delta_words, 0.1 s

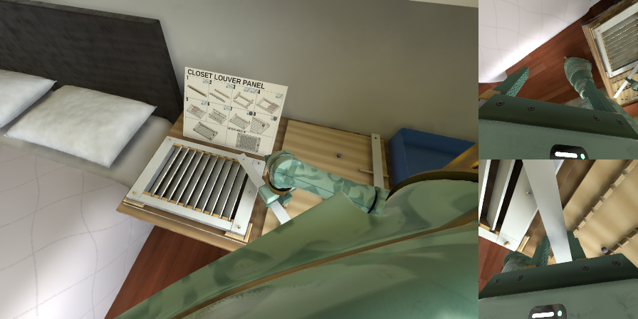R 113 632 258, 1 100 0, 87 -1 49, 35. L -536 147 58, 0 100 0, 88 0 47, 110. Base. Head -28 56. Camera 1514, 0 83 56, 100 0 0

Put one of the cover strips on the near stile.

R left 55 up 1 near 4 tipnear 1 ccw 8 close 34 L right 0 B500500500
